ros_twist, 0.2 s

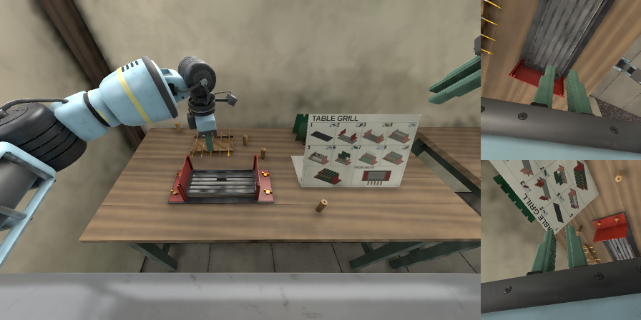R 441 -378 452, 47 1 -88, -83 33 -44, 16. L 531 99 241, -1 0 -100, -97 -26 1, 18. Base. Head 0 47. Camera 139 0 584, 69 0 -73, 0 -100 0

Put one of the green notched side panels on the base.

right_twist: {linear: {x: 0.000, y: 0.000, z: 0.000}, angular: {x: 0.00, y: 0.00, z: 0.00}}
right_gripper: {position: 0.016}
left_twist: {linear: {x: 0.000, y: 0.000, z: 0.000}, angular: {x: 0.00, y: 0.00, z: 0.00}}
left_gripper: {position: 0.018}
cmd_vel: {linear: {x: 0.030, y: -0.163}, angular: {z: 0.36}}
head: {pan: 0.00, tilt: 0.00}
